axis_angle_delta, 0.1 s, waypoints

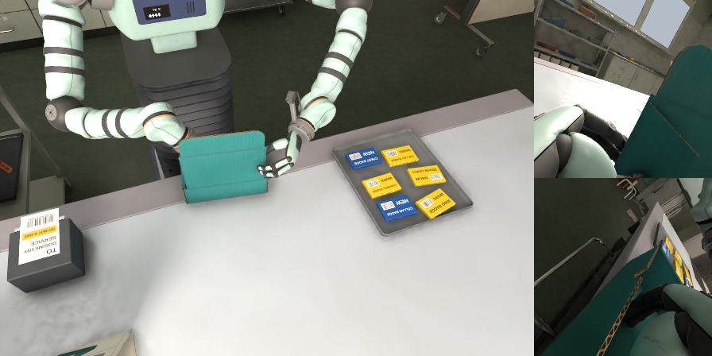R 492 -8 795, 18 -1 -98, 13 99 2, 62, tips 11 3 104, 17 77 105, 3 78 105. L 594 89 901, -6 -95 -31, -100 6 0, 16, tips 13 -23 104, 18 -51 105, 4 -51 105. Base. Camera 1071 -91 1541, -55 23 -81, 34 94 3

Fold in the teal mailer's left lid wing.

right position: 0.1 -0.2 -0.6; rotation: -0.84 0.44 -0.31 0.4; gripper: 6.4; thumb: 0.2 -0.2 0.0; index: 0.1 0.1 0.0; middle: 0.0 -0.1 0.0
left position: 0.3 -0.2 -0.1; rotation: 0.39 0.43 0.81 0.1; gripper: 0.1; thumb: 0.0 -0.4 -0.1; index: 0.0 0.3 -0.1; middle: 0.0 0.2 0.0
base: 0.0 0.1 0.0
